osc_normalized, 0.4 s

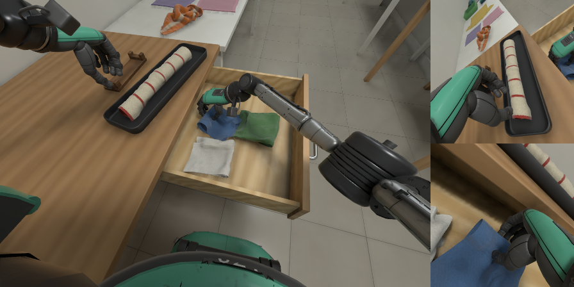R 577 144 758, 4 20 -98, 20 96 20, 27, tips 15 26 124, 21 68 125, 4 68 125, -12 69 121, -27 70 109. L 436 332 1010, 8 -1 -100, -100 0 -8, 26, tips 15 -26 124, 21 -68 125, 4 -67 125, -13 -68 122, -28 -70 109. Base. Head 11 49. Camera 138 16 1260, 53 13 -84, 20 -98 -3

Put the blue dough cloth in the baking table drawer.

[-0.010, 0.020, 0.006, 0.059, -0.022, -0.007, 0.43, 0.000, 0.000, 0.000, 0.000, 0.000, 0.000, 0.000, 0.000, 0.000, 0.000, 0.000, 0.000, 0.000, 0.000, 0.000, 0.000, 0.000, 0.000, 0.000, 0.000, 0.000, 0.46, 0.000, 0.000, 0.000, 0.000, 0.000, 0.000, 0.000, 0.000, 0.000, 0.000, 0.000, 0.000, 0.000, 0.000, 0.000, 0.000, 0.000, 0.000, 0.000, 0.000]
